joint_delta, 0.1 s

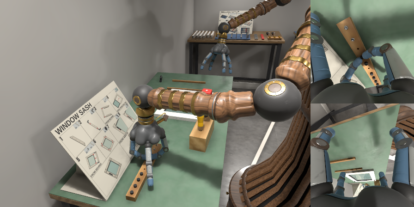R joints 103 81 -121 117 85 -55 -101, 418 -483 79, 12 32 -94, -42 87 25, 195, tips 0 -109 179, 110 0 179, 0 110 179, -110 0 179. L joints 65 59 -94 85 59 -84 39, 671 445 19, 0 1 -100, -96 -27 0, 8, tips 0 14 161, 139 0 164, 0 -14 161, -140 0 163. Torso joints 468. Base. Camera 442 1147 653, 23 -86 -46, -97 -23 -6

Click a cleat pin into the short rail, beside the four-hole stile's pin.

R501500500500500500500500i500500500m500500500r500500500 L503504504510503491503492t500499500i492500506m500503498r508500506 B500500500
